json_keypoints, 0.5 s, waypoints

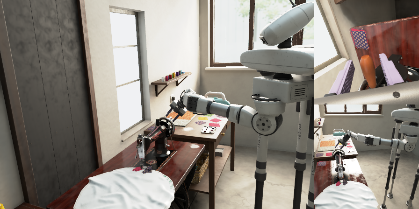R 377 -753 945, 46 -45 -76, -54 54 -64, 48. Camera 1022 838 1467, -32 -92 -24, -94 34 -5
{"arm": {"points": [321.6, -699.0, 1036.5, 395.2, -771.7, 966.7, 358.4, -734.7, 922.8]}}

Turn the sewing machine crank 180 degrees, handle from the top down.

{"arm": {"points": [325.2, -699.7, 1032.2, 390.7, -765.4, 953.5, 369.2, -743.5, 927.5]}}
